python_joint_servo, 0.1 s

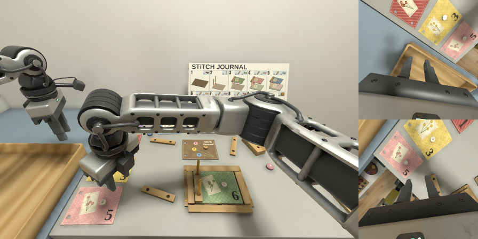R joints 82 2 -82 94 -103 92 39, 379 96 108, 9 11 -99, 78 -62 0, 34. L joints 101 41 -101 73 -81 89 -49, 541 269 148, 0 0 -100, -99 -17 0, 30. Torso joints 343. Base. Head -10 36. Camera 127 -15 453, 80 -14 -58, -17 -99 0
right.servo_j([1.425, 0.037, -1.434, 1.644, -1.801, 1.597, 0.678])
right.gripper.move(0.034)
left.servo_j([1.761, 0.711, -1.759, 1.274, -1.417, 1.556, -0.849])
left.gripper.move(0.030)
torso.move(0.343)
base.move(0.000, 0.000, 0.000)
head.move(-0.168, 0.620)

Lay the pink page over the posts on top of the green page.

right.servo_j([1.420, -0.055, -1.450, 1.557, -1.828, 1.570, 0.684])
